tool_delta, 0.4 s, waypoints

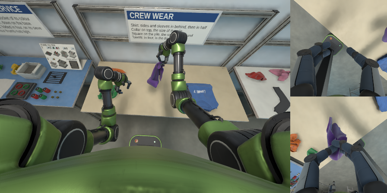R 133 563 585, 0 100 0, 74 0 -67, 0, tips 0 -10 141, 12 -8 142, -12 5 146. L -155 618 374, 0 100 0, 84 0 54, 41, tips 0 29 146, 12 -28 146, -12 -29 146. Base. Head 3 63. Camera 1820, 0 89 45, 100 0 0

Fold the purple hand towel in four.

R500500500t500523487i500485489m500475485 L500500500500500500501t500500500i500500500m500500500 B500500500
